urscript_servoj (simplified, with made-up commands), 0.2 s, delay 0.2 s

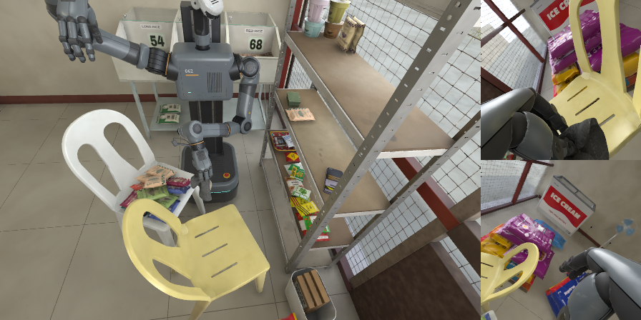R joints 126 93 -71 82 -79 104 -161, 449 -302 1245, 0 0 -100, 100 0 0, 96, tips 17 -13 122, 29 106 123, 6 107 125, -18 107 121. L joints 22 -1 -50 100 -21 -103 70, 501 -36 699, 1 1 -100, -94 -35 -1, 7, tips 21 -36 124, 25 -61 126, 6 -59 124, -13 -52 121. Torso joints 470. Camera 1162 8 1525, -67 13 -73, 13 99 6
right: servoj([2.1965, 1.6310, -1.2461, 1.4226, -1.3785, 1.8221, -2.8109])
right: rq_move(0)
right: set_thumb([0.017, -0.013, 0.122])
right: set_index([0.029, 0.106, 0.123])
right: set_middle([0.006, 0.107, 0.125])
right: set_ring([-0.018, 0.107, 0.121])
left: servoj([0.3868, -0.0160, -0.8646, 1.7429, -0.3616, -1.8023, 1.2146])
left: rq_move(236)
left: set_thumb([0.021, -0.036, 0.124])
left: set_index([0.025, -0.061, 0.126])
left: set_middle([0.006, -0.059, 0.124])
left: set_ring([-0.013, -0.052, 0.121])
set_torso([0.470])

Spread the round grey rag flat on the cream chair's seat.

left: servoj([0.3849, -0.0158, -0.8624, 1.7447, -0.3591, -1.7983, 1.2125])
left: rq_move(255)
left: set_thumb([0.024, -0.078, 0.100])
left: set_index([0.023, -0.032, 0.112])
left: set_middle([0.006, -0.048, 0.119])
